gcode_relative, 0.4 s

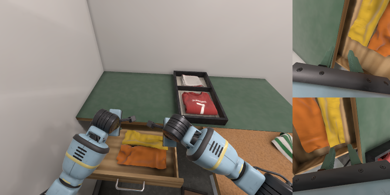R 503 -53 849, 43 8 -90, 90 0 43, 35. L 544 176 859, 57 1 -82, -82 0 -57, 39. Base. Head 5 42. Camera 142 7 1412, 74 6 -67, 9 -100 0

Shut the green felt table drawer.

T1 G91 G1 X-55.5 Y24.8 Z8.8 A3.0 B-5.1 C1.6 S34.7
T2 G91 G1 X-12.0 Y9.4 Z22.9 A-0.2 B-2.7 C0.0 S48.5
